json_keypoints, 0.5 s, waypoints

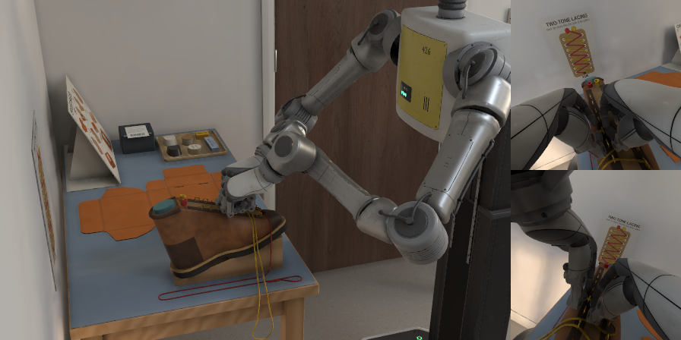R 613 9 177, 32 32 -89, 94 2 35, 0, tips 18 43 122, 20 57 124, 7 47 71, -11 45 62. L 612 32 182, 4 -36 -93, -100 -1 -4, 4, tips 17 -36 122, 19 -65 124, 7 -47 80, -11 -43 71. Base. Camera 941 1406 935, -24 -88 -41, -96 27 -2
{"right": {"points": [573.8, -29.6, 283.7, 603.4, 9.0, 173.5, 622.1, 9.3, 180.5], "thumb": [18.4, 42.7, 122.2], "index": [19.8, 56.5, 123.8], "middle": [7.1, 47.4, 70.9], "ring": [-11.1, 45.1, 62.4]}, "left": {"points": [606.8, 75.0, 294.3, 600.3, 32.2, 181.8, 623.8, 32.3, 182.8], "thumb": [17.3, -36.4, 122.5], "index": [18.6, -65.4, 123.8], "middle": [6.7, -47.0, 79.9], "ring": [-11.0, -43.1, 71.1]}, "base": [0.0, 0.0, 0.000]}

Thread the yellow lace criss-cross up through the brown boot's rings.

{"right": {"points": [573.8, -27.9, 283.9, 603.5, 10.6, 173.8, 622.3, 11.0, 180.8], "thumb": [18.4, 47.7, 120.1], "index": [20.4, 52.6, 122.0], "middle": [7.0, 47.4, 71.3], "ring": [-11.1, 45.1, 62.3]}, "left": {"points": [608.0, 73.4, 287.9, 600.5, 29.9, 175.7, 624.1, 30.0, 176.6], "thumb": [17.3, -36.3, 122.5], "index": [18.4, -65.8, 123.7], "middle": [6.7, -47.1, 79.8], "ring": [-11.0, -43.1, 71.2]}, "base": [0.0, -0.1, 0.000]}
